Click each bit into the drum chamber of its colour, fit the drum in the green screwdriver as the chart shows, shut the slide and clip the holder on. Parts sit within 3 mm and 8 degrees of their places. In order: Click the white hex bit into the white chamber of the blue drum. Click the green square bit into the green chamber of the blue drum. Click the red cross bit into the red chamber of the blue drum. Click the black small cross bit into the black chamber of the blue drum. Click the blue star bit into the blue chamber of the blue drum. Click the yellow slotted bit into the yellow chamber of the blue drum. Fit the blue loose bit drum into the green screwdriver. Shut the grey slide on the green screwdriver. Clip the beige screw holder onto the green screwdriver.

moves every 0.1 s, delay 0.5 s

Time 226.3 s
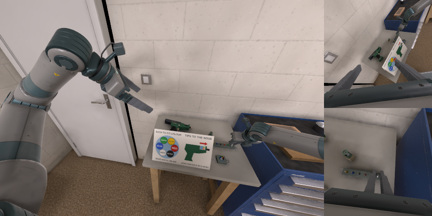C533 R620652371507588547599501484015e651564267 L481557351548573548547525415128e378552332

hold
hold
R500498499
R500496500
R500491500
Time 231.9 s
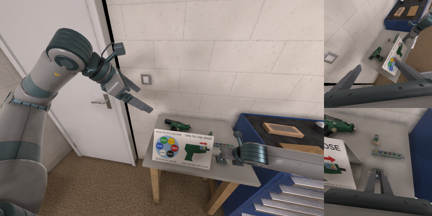C533 R590646344508588547599500484015e652565266 L481557351548573548547525415128e378552332

R499499497479500504500
R499500497481500503500
R499503497487500502500
R499508498
R500511498
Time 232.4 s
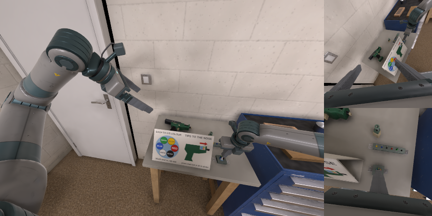C533 R590645343502599514599500484000e648558274 L481557351548573548547525415128e378552332

R501513498
R501513499e497505504
R501514499
R501511499
hold
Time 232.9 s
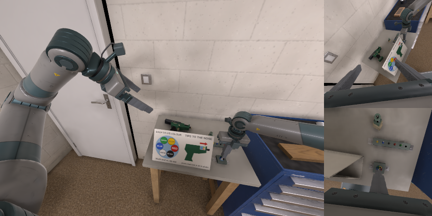C533 R590647342500600500599500484000e644559279 L481557351548573548547524415128e378552332

hold
hold
R501501498
R501495499501500500515
R503487501506500499500
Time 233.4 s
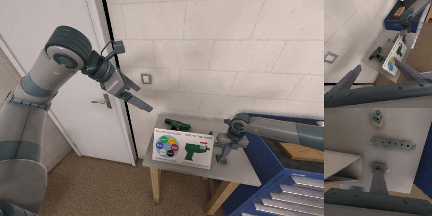C533 R590649343500600500599500484000e643558280 L481556351548573548547524415128e379551333

R506481505513500498500
R513482512518500497500
R520489519521500497500
R525496526522501497500
R528500529523501496500
R528501530523500496500e513510479
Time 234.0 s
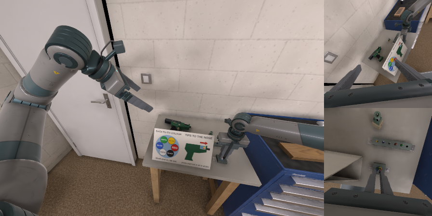C533 R591646343501600505599500484015e645557277 L481556351548573548547524415128e379551332

R528500529523500496500
R528499528523500496500
R527500528523500496500
R527503530522500496500
R524507531520500497500
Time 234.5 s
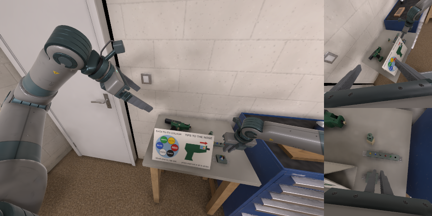C533 R600644353506594534599500483015e651559269 L481556351548573548547524415128e379551332

R518512526514500498500
R510517518e497515503
R504514509e495510507
R501510504
hold
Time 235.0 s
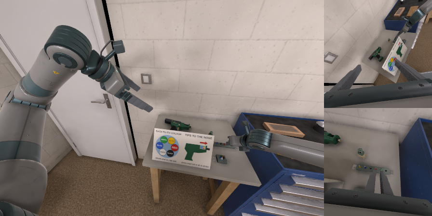C533 R612645367511577563599500483015e655566261 L481556351548573548547525415128e379551332

R500501499
hold
hold
hold
R500499499500500500485
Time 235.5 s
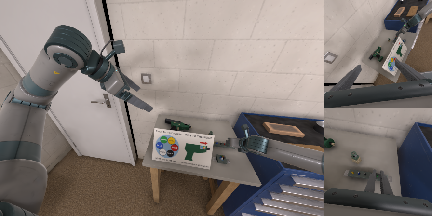C533 R614650371511575566599500483015e654571262 L481556351548573548547524415128e379551332

hold
hold
hold
hold
R500496499
R499492499
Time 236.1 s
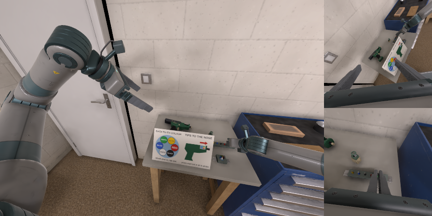C533 R614650371511574566599500483005e654571262 L481556351548573548547525415128e379551332

R498479496
R496469491
R489471475e508486487
R479481458e509492483
R473492445e510499479
R472498441e509504479
R476501448
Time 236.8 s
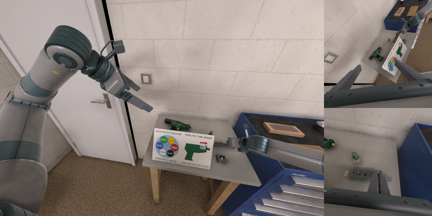C533 R613647370511574566599500483004e655569260 L481556351548573548547524415128e379551332

R481501459
R488501475
hold
hold
hold
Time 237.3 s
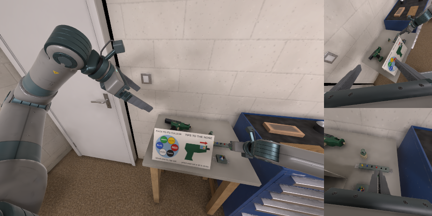C533 R605641353511574566599500483004e658568253 L481555351548573548547525415128e379551332

hold
R491499502
R483499505
R474499507
R473500508e487503529
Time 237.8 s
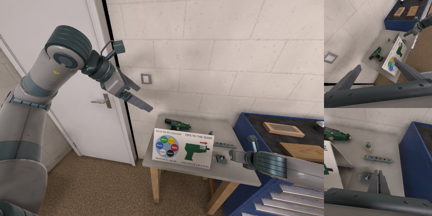C533 R601642345511575566599500483004e659569251 L481556351548573548547524415128e379551332

R477503507
R484506504
R492508501
R496509500
R499509499
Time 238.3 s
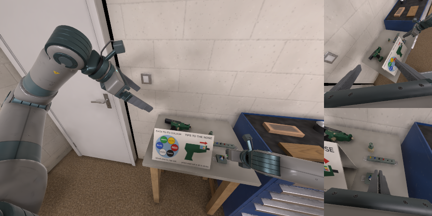C533 R595642347511575566599500483004e656571257 L481556351548573548547525415128e379551333

R500508499
R500505499
hold
hold
hold
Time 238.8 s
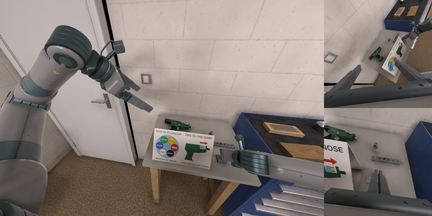C533 R591645348511575566599500483004e654573262 L481556351548573548547525415128e379551332

R500500499500500500511
hold
hold
hold
R500498499498499500500
R500497498492497501500
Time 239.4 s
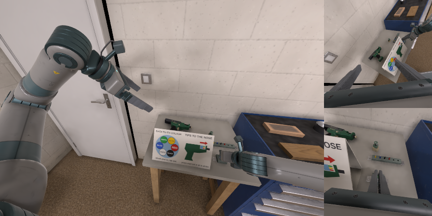C533 R591646348511574566599500483005e654574262 L481556351548573548547525415128e379551332

R500496498487494501500
R499495498482492501500
R499495497480492501500e495469515
R498494497479492502500e494468516
R499494497479491502500
R499495497480490501500
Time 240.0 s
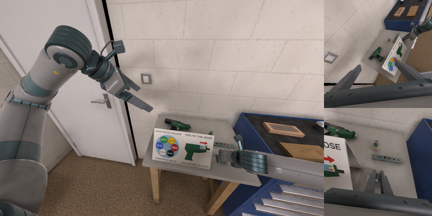C533 R591646348508580559599499487015e654571262 L481556351548573548547525415128e379551332

R499496497480489500500
R499498496481488499500
R499498497481488499485
R499499497481487498500
R499499497482487498500
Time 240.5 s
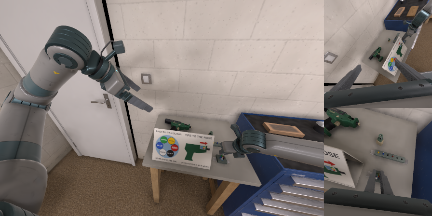C533 R591645347501594535600499500015e651560268 L481556351548573548547525415128e379551332

R500499497484487498500
R500501497487490499500
R500506498492494499500
R500510498
R500513498
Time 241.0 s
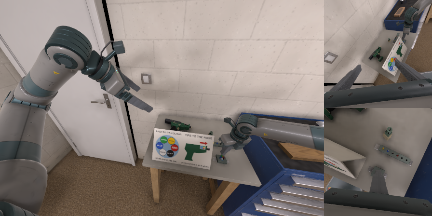C533 R590644346499600509598499518000e645555277 L481556351548573548547525415128e379551332

R500512499e497506504
R501513499e497506502
R501512499e498506503
Re498505502
R501507498
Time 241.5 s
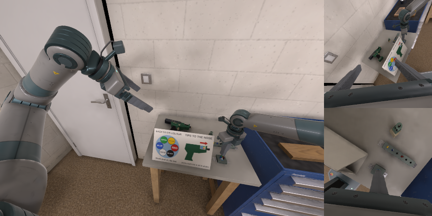C533 R590647346500600500597500525000e641556282 L481556351548573548547525415128e379551332

hold
hold
R501501498
R502495498501501500515
R503487499506503500500
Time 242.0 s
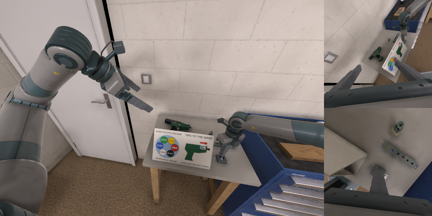C533 R590649347500600500597500525000e641557283 L481556351548573548547525415128e379551333

R504481502512507500500
R508481509518510501500
R513488516521511501500
R518495522522512501500
R520499525523512501500
R520501526523512501500
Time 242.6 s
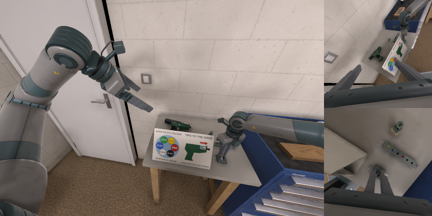C533 R591646346500600505597499522015e643555279 L481556351548573548547524415128e379551332

R519500526523512502500
R520500526523512501500e510519483
R520500526523512501500e508522485
R520503527523512501500e505527488
R519505528521511501500e502530492
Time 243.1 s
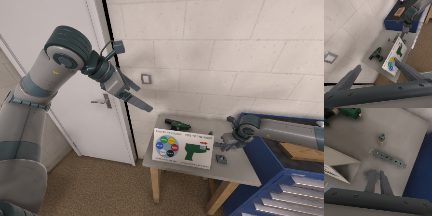C533 R597644355502594534600496505015e650557270 L481556351548573548547524415128e379551332

R515512525516508501500e499527497
R509517519
R503516511
R501511505
hold
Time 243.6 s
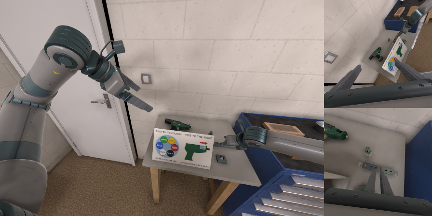C533 R604645365508581558599498489015e653566264 L481556351548573548547524415128e379551332

hold
hold
hold
R500499499500500500485
hold
